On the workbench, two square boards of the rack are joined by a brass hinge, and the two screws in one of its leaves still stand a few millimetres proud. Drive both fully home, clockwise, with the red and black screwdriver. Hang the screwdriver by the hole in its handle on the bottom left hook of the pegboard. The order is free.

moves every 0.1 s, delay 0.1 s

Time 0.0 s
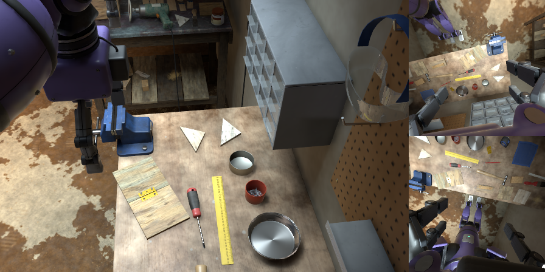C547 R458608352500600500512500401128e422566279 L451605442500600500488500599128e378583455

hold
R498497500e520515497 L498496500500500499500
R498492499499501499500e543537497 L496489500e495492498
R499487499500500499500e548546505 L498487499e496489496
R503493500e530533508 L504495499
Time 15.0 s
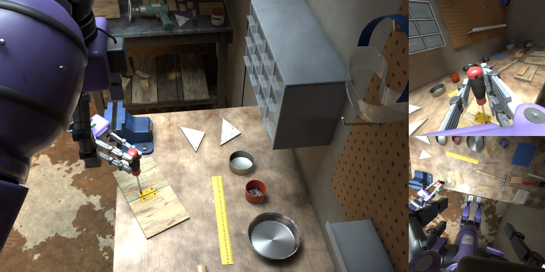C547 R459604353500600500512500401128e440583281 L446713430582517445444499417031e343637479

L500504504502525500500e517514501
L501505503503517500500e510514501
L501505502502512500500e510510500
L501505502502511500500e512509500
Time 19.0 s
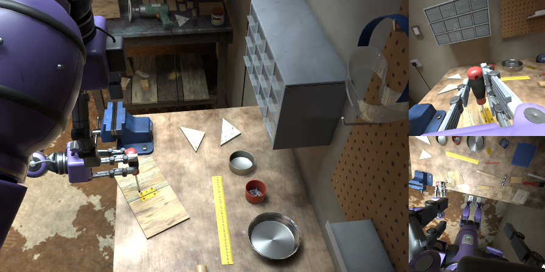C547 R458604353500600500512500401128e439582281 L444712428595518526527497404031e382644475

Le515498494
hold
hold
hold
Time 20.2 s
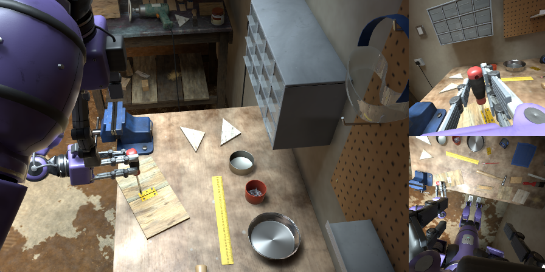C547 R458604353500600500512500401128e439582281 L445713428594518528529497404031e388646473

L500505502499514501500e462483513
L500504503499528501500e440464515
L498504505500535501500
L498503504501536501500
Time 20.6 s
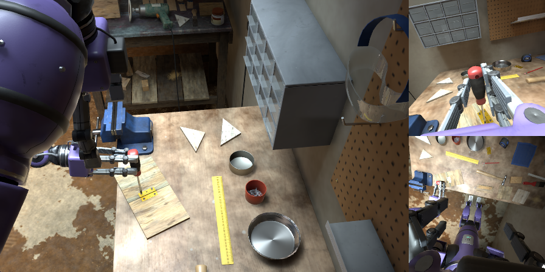C547 R458604352500600500512500401128e440583280 L445713429599517501502496400031e373639477

L499503504502536501500
L501504505502535501500
L502504506501534502500
L502504506502535501500
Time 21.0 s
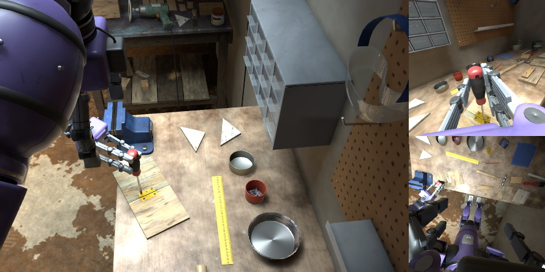C547 R458604352500600500512500401128e439582281 L445713430585517450450496413031e360627478

L503504505502539500500
L504505504502545500500
L506505503503548501500
L507506502504550500500e579527477
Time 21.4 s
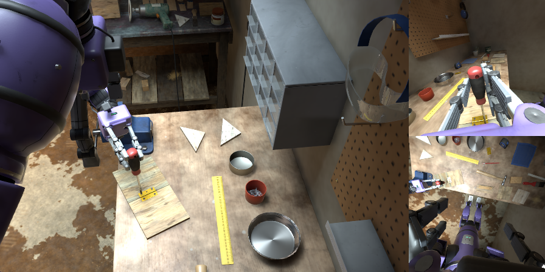C547 R458604352500600500512500401128e439582280 L446713432540516410409496459031e373632477

L505506500503546499500e585525465
L505506498502539498500e579521457
L503505498502526498500e553514465
L502505499502512498500e523506483
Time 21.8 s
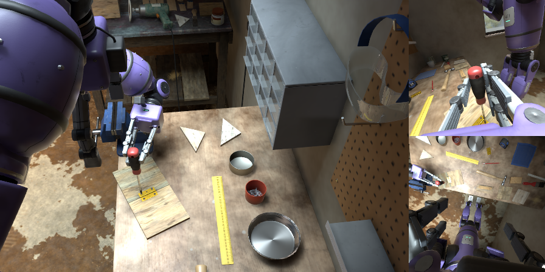C547 R459604352500600500512500401128e439582281 L449713432478517404402496522031e407643463

L500505500
hold
hold
L502502500500498500500
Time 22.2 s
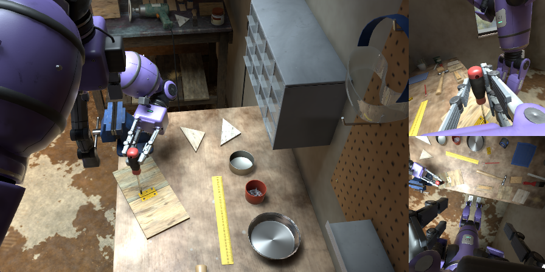C547 R458604352500600500512500401128e439582280 L449713432473518405404497527031e413644459

L501498501499494501500
L499496502499485501500e474486519
L497495502500474500500e454478530
L494497501500463500500e438471533
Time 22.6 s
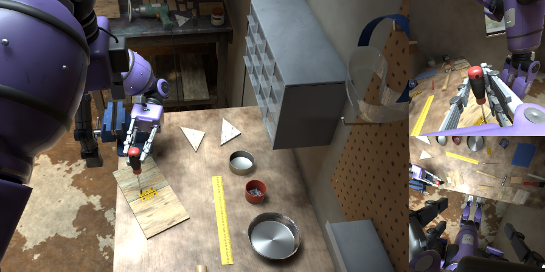C547 R459604353500600500512500401128e440583281 L449713432489517402401495511031e408642463

L494498499500454500500e420471532
L494500498500450500500e412477526
L495498499499450500500e419483516
L495499498499454500500e439488508
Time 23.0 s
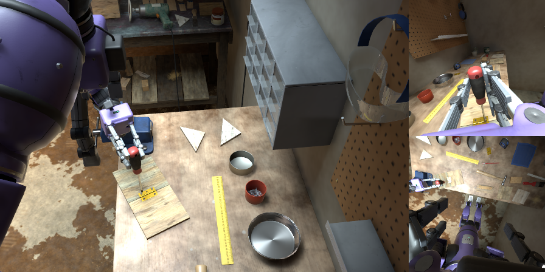C547 R458604353500600500512500401128e439582281 L447712432554516417417497445031e376630476

L496499497500460501500e461493502
L497499496500465501500
L497501496499466501500
L498502496499465501500
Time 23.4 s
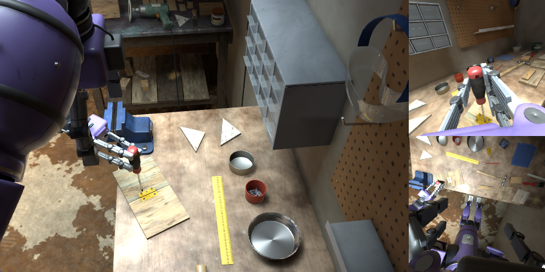C547 R458604352500600500512500401128e439582281 L445711430591516462462496408031e357627478

L499502496500465500500
L499503497500465501500
L499504497500466501500e543556495
L498505497500475501500e535548493
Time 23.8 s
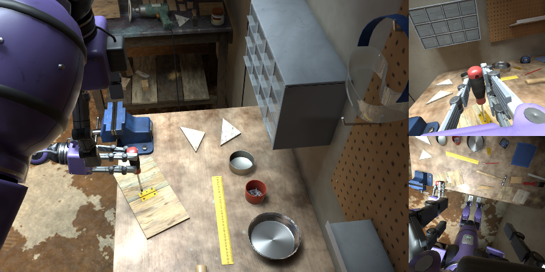C547 R458604353500600500512500401128e439582281 L445712429598516513514495401031e367639478

L498506499500488501500
L500504500
L498506500500500501500
L499504501500509501500
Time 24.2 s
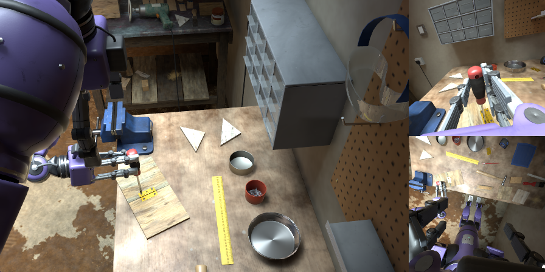C547 R458604352500600500512500401128e439582281 L445713428594517529530495405031e376652477

L500504502500524501500
L500503504500533501500
L500503505500535501500
L500503504500535501500
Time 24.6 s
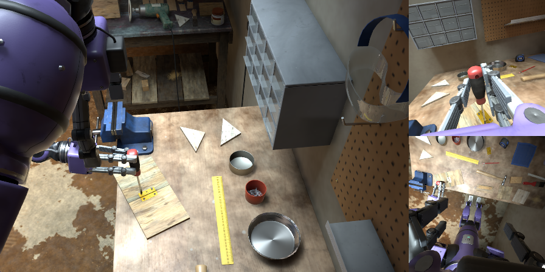C547 R458604352500600500512500401128e440583281 L445713429598517494494495400031e364638479

L501503504501535501500
L502504504501534501500
L502504505501533501500
Re500500501 L503504504501536501500e526506499
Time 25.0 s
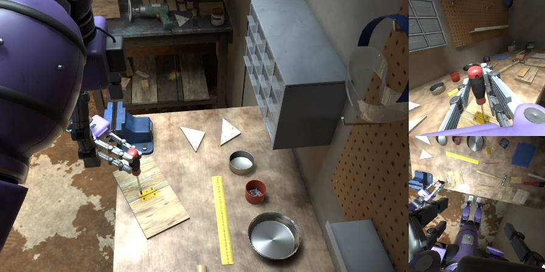C547 R458604352500600500512500401128e440583281 L445713431582517445445495416031e357629478

L504504504501543500500e547514497
L506505503502548500500e562521492
L506505502503547501500e571525485
L506506500503545500500e579525474
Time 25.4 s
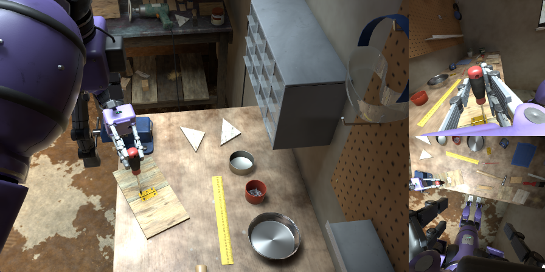C547 R458604353500600500512500401128e440583281 L447714432531516406406495468031e375635477

L504506499502541500500e583522462
L504506499502536499500e576519455
L503505499502524499500e548513467
Le519506486
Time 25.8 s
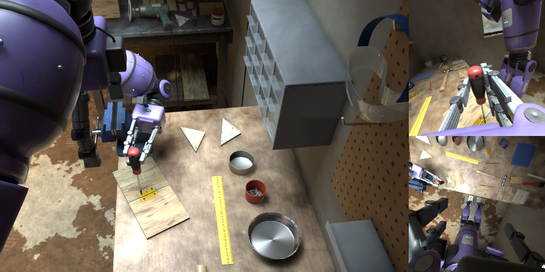C547 R458604352500600500512500401128e440583281 L449714432475517405403495524031e409644462

hold
hold
L499500500500496499500
L499496500500491500500
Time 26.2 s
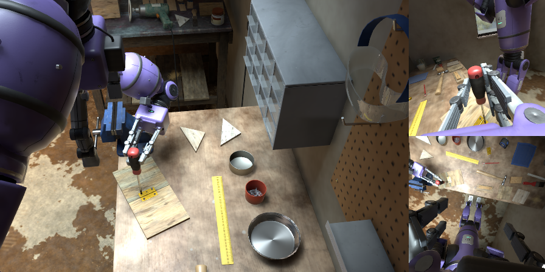C547 R458604352500600500512500401128e440583281 L449714432473517405404495527031e414646459

L498496501500481500500e468481523
L496496502500470500500e448476532
L493498501500459500500
L493500500500452500500e416472531
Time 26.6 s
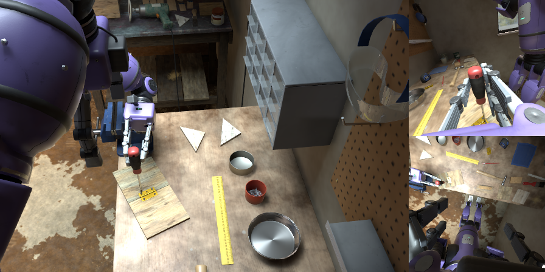C547 R459604353500600500512500401128e440583281 L448712432507517402400496492031e400638468

L495500498499449500500e412479523
L496499498499450500500e423486513
L495499498500457501500e446490505
L495500497500463502500e469494501
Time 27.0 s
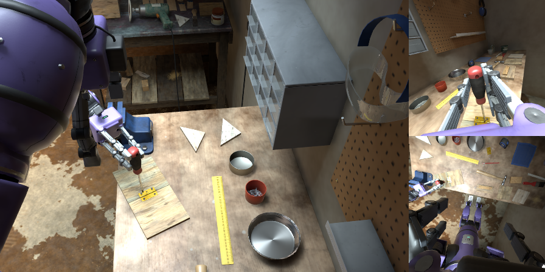C547 R458604352500600500512500401128e440583281 L446712431573515433433496426031e365628477

L497500496499466501500
L498501496499466500500
L500500496500465500500
L499502496500464501500
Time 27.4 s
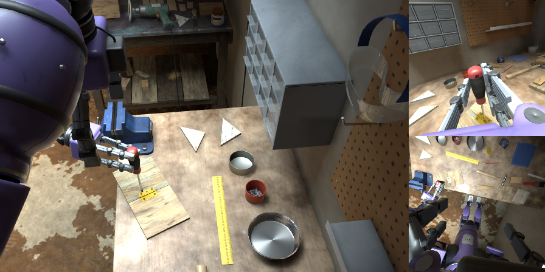C547 R458604353500600500512500401128e440583281 L445711429597515479479495402031e358629478

L498504497500465501500e538549499
L499505498500468501500
L499506498500480500500
L499505498500493500500
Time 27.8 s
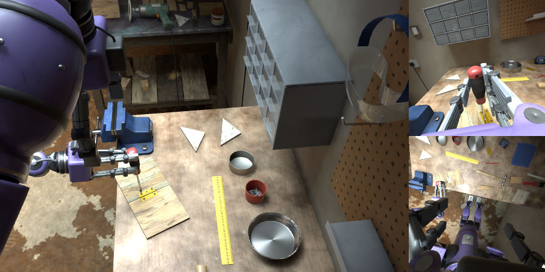C547 R458604352500600500512500401128e440583281 L445713428595517526527495404031e373647478

L499504500
L499504501499503501500
L500504502500515501500
L500504503500528501500
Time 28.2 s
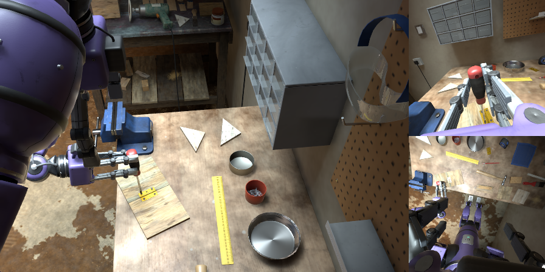C547 R458604352500600500512500401128e440583281 L445714428596517524525495403031e375651477

L500503504500534501500
L500503504500536501500
L500503504500536501500
L501503504501536501500
